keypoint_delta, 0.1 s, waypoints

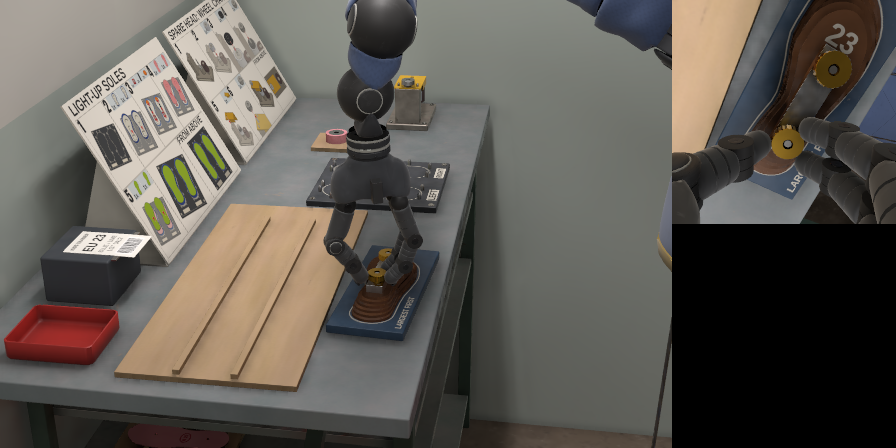R 38 715 1448, 4 100 1, 98 -4 18, 21, tips 0 -22 177, 15 21 178, -15 20 178. Camera 789, -1 41 91, 100 3 0

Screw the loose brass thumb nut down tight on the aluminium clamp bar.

R498501502521499504485499491t500505500i500499500m500494500
